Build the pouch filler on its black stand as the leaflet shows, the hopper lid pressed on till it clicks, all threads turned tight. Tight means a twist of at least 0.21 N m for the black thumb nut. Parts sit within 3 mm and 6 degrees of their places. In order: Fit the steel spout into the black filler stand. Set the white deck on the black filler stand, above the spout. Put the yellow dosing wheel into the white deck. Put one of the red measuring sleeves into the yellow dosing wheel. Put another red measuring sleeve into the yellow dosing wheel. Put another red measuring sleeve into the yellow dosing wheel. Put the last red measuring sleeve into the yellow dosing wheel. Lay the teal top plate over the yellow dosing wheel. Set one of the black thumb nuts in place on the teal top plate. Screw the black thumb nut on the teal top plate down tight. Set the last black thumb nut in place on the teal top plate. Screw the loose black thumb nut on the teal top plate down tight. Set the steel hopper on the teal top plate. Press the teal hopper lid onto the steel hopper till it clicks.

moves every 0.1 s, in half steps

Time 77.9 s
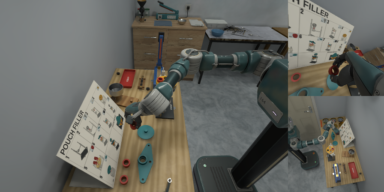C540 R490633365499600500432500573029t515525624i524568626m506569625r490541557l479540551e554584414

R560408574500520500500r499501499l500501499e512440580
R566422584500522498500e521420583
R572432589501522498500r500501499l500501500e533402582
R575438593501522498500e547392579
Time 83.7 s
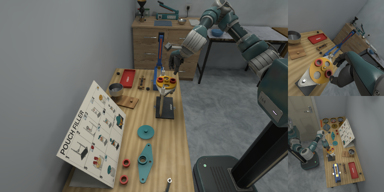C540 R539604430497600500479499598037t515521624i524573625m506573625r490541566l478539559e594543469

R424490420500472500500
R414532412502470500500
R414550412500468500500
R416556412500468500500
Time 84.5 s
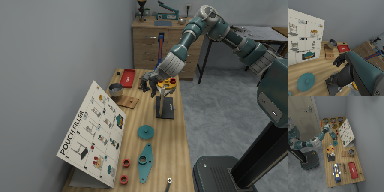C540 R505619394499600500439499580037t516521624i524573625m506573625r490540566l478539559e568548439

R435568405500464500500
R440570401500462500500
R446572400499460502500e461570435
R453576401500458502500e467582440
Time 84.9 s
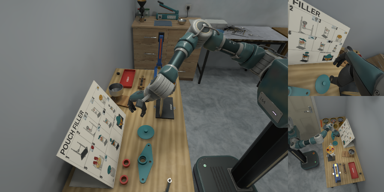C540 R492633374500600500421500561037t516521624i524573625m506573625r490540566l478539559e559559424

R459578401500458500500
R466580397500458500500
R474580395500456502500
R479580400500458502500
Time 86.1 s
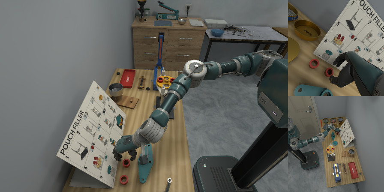C540 R480663337500600500400500509037t516521624i524573625m506573625r490540566l478539559e556591397

hold
R502510500t499497500i500503500m500503500
R502522500t499496500i500504500m500505500e502528491
R502536500e507540494
R500540500t500498500i500502500e508546492
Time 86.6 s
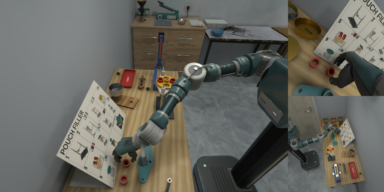C540 R480667337500600500400500509044t515517624i524577625m506577625r490540566l478539559e556595397

R502536500e508542490
R502528500e508532492
R502514501
hold
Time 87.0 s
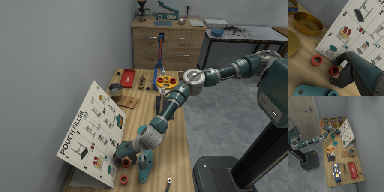C540 R480673337500600500400500509046t515517624i524577625m506578625r490540566l478539559e557602396

hold
hold
Rt500506500i500495500m500496500
hold
Ri500495500m500496500
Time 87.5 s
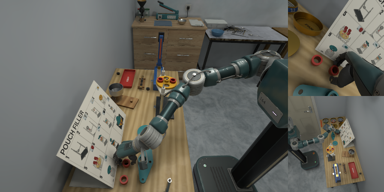C540 R480673337500600500400500509038t515521624i524574625m506575625r490540566l478539559e557601396

Rt500504500i500495500m500496500
Rt500504500i500495500m500496500
Rt500504500i500495500m500496500
Rt500499500i500501500m500496500
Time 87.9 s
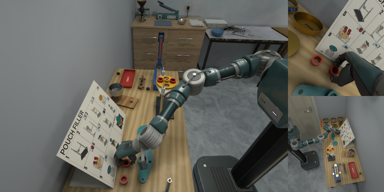C540 R480673337500600500400500509031t515524625i524569626m506571625r490540566l478539559e557601396

Rt500501500i500499500m500501500
Rt501508498i499496499m500499499
Rt501514497i499493499m500497499r500500497l501500497
R504492499t501511498i499494499m500495499
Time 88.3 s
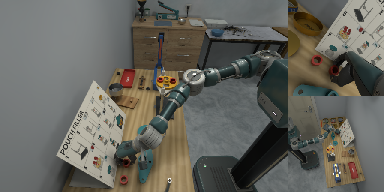C540 R480673337500600500400500509030t515525624i524569626m506570625r490540565l479539559e557601396

R504478499r500500497e499504502
R506456507r500500497l501501498e498500525
R514432521500498500500t501510498l501501498e489484546
R525416543t501511497i499494498r500500497l500500498
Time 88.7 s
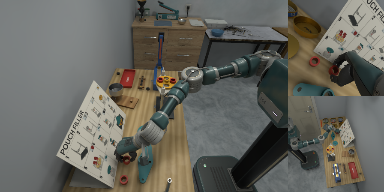C540 R481665338500600500400500509029t515525624i524569626m507570625r490540561l479540555e556600402

R542414568500498500500t501512497i499493498m500495498r500500497l500500498
R552420584500496500500t501513497m500494498l500500498
R555422589t501514497i499492498r500501498l500501498
R555424589501496498500r500501498l500501498
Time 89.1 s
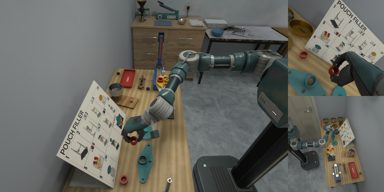C540 R490648354499600500400499507029t515525624i524569625m507570625r490540558l479540553e556590426

R557424589501496498500
R555422587500496498500m499494498r500501499l500501499e534478603
R555422587500496498500
R555424589501496498500
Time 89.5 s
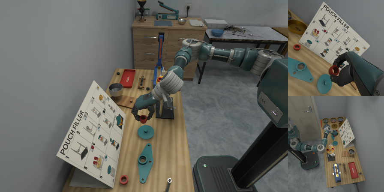C540 R501632373499600499400499504029t515525624i524568625m506570625r490541557l478542551e563584448

R557424589501496498500r499501499
R557424589501496498500
R555424587501496498500
R555422587502496500500
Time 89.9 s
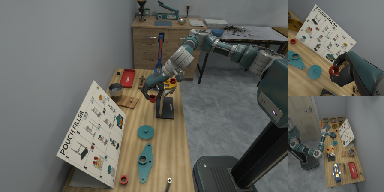C540 R513616392499600500400499501029t515525624i524568625m506570625r490542556l478542551e575577466

R557422587500496500500
R558424591500496498500
R558430593501496498500
R556460591501496498500
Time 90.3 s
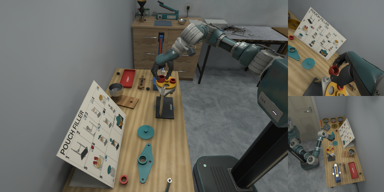C540 R524601411499600500400499498029t515525624i524568625m506570625r490542556l478542551e591574480

R554510583502496500500
R541556564
R523584535
R509584510500498498500
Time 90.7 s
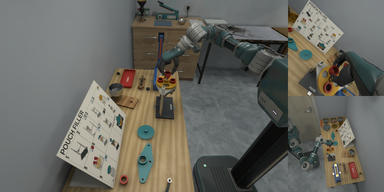C540 R532607424499600501400499496029t515525624i524568625m506570625r490542556l478542551e607579489

R502562500
R501532498500500500500
R504512499
hold
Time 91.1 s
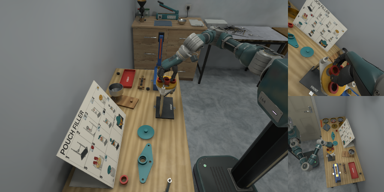C540 R532618425500600500400500496029t515525624i524568625m506570625r490542556l478542551e609582490

R501498498
hold
R501500496
R502504493
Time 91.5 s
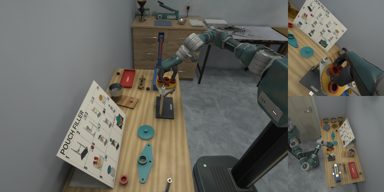C540 R532618425500600500400500496029t515525624i524568625m506570625r490542556l478542551e609582490

R502506493499500502500
R503508495
R503508497500500500500
R501510498
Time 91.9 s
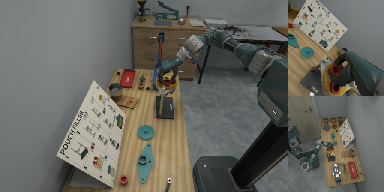C540 R533620424499600500400499496029t515525624i524568625m506570625r490542556l478542551e609583490

R501508498
R501506498
R501504498
R500506498
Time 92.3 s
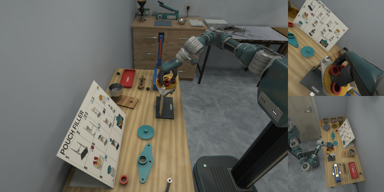C540 R532622424499600500400499496029t515525624i524568625m506570625r490542556l478542551e609583490

R500506498
R501506498
hold
hold
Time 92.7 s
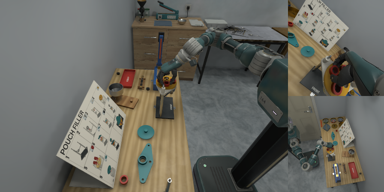C540 R532623424499600500400499496029t515525624i524568625m506570625r490542556l478542551e609583490

hold
Rt501507498i500496499m500497499
Rt500501500i500499500m500499500
Rt500499500i500501500m500501500
Rt500499500i500502500m500502500
Rt500498500i500503500m500503500
Rt500498500i500503500m500503500
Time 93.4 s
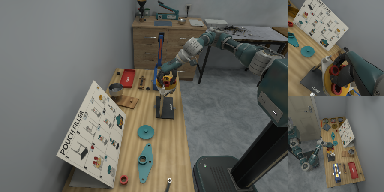C540 R532623424499600500400499496033t514523624i524571625m506572625r490542556l478542551e609583490

Rt500498500m500502500r500500501
Rm501500500r500498503l500500503
Rm500499500r500499506l500499504
Rt501499500r500499504l501498506
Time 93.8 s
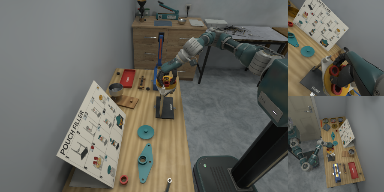C540 R532623424499600500400499496037t514521624i524573625m506573625r490541560l478541554e609583490

Rl500499503
Rm500501500r500500502
R501492498l500500502
R501476498r500500502
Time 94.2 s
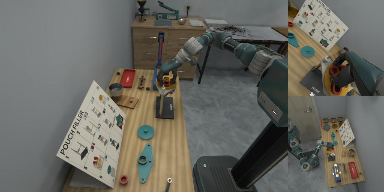C540 R532622424499600500400499496038t515520624i524573625m506574625r490540563l478540558e609583490

R500450492r500500502e493482496
R495424481500498500500r500500502e479474491
R480438453500494500500r500500502e451472475
R461486417500492500500r500500502l501499501
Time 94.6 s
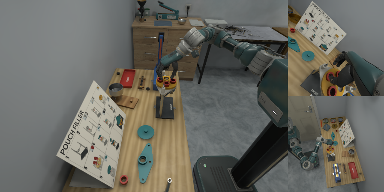C540 R529610418499600500400499493038t515520624i524573625m506574625r490540565l478540559e603579487

R449532393500490500500
R447554385500488500500
R450558389500488500500
R450558391500488502500
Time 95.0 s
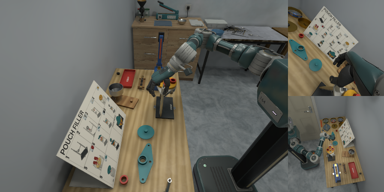C540 R518621395500600500401500485038t515520624i524573625m506574625r490540566l479539560e583580474

R450558389500488502500
R450558389500488502500
R450560389498488500500
R448558389498490500500
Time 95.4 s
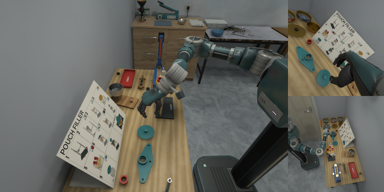C540 R507633372501600500403500477038t515520624i524573625m506574625r490540566l479539560e568585456

R448558389500490502500
R448558389500488502500
R448560391500488502500
R448560391499488502500
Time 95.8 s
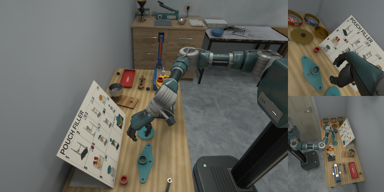C540 R496646350501600501405501469038t515520624i524573625m506574625r490540566l479539560e558591434

R448560391499488502500
R448558391500488502500
R451556395500490502500
R455552402500490500500
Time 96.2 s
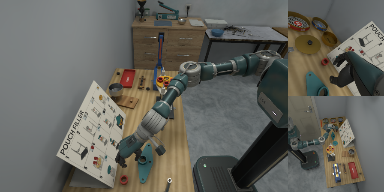C540 R485657327501600501408501461038t515520624i524573625m506574625r490540566l479539560e555598408

R464542422498492500500
R475528449499494502500
R485516475
R494506493
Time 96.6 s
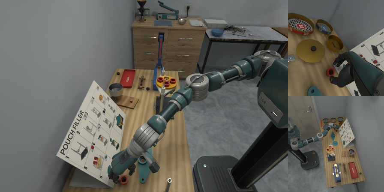C540 R480663317500600500409500458038t515520624i524573625m506574625r490540566l479539560e559602387

hold
hold
hold
hold
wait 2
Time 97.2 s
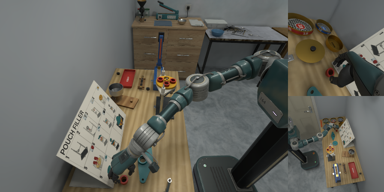C540 R480663317500600500409500458038t515520624i524573625m506574625r490540566l479539560e559602387

R505498503
hold
hold
hold
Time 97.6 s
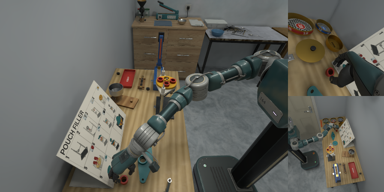C540 R480663318500600500409500458038t515520624i524573625m506574625r490540566l479539560e559602388

R500508500t500496500i500504500m500504500
R499520502
R500534502
R500540502
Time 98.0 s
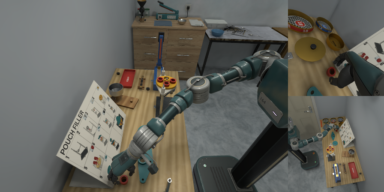C540 R479668318500600500409500458045t515517624i524577625m506578625r490540566l479539560e560604385

R502536501
R502526501
R503514503
hold
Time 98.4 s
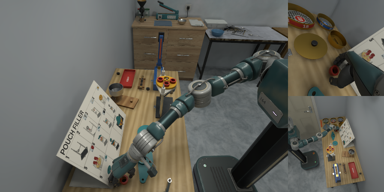C540 R479673318500600500409500458045t515517624i524577625m506578625r490540566l479539560e562607382

hold
Rt500504500i500497500m500498500
Rt500506500i500495500m500496500
Ri500495500m500496500
Rt500505500i500495500m500496500
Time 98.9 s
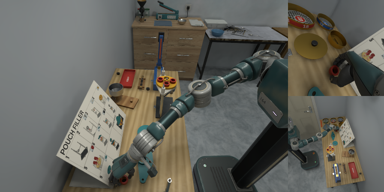C540 R479673318500600500409500458036t515522624i524572625m506574625r490540566l479539560e562607382

Rt500504500i500495500m500496500
Rt500504500i500495500m500496500
Rt500499500i500499500m500496500
Rm500496500
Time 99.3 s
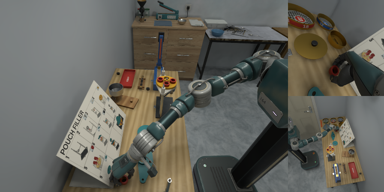C540 R479673318500600500409500458032t515523625i524569626m506570625r490540566l479539560e562607382

Rt500505499i499497499m500499500
Rt501512498i499494499m500498499r500500498l500500498
R504496501t501513498r500500497
R504482501i499494499m500497499l501500497
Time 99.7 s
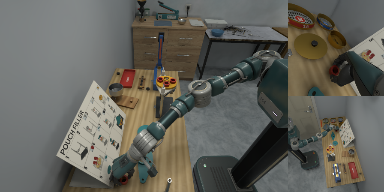C540 R479673318500600500409500458029t515525624i524569626m506570625r490540564l479539558e562607382

R504462501i499493499m500495499r500500497
R503430503i499492498m500495498r500500497l501501497
R506404509t501511497
R515386527500504500500r500500497l500500498
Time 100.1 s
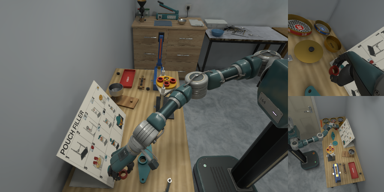C540 R479657319500600500409500458029t515525624i524568625m506569625r490540561l479540555e558600389

R525386551500508500500t501513497l500500498
R537404582500512500500t501515496m500495498r500501497l500500498
R546424600500516500500i499492498l500501498
R550438611500518498500r500501498
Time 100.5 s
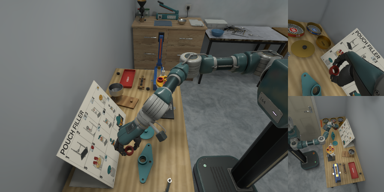C540 R487639336499600500406499467028t514525624i524568625m506570624r490541558l479540552e554588413

R553442613500518498500m500494499r500501498l500501499e512472621
R553444613501516498500e522480614
R553444613501516498500e529478606
R550446611501518498500t502514497r499502499l500501499e535476600
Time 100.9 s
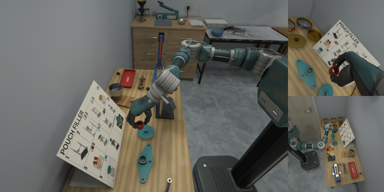C540 R498627360499600500402499479028t514525624i524568625m506570625r490542556l478541551e559583437

R550446611500518498500e543472597
R552446611500518498500
R553442613502518500500
R553442613502516500500
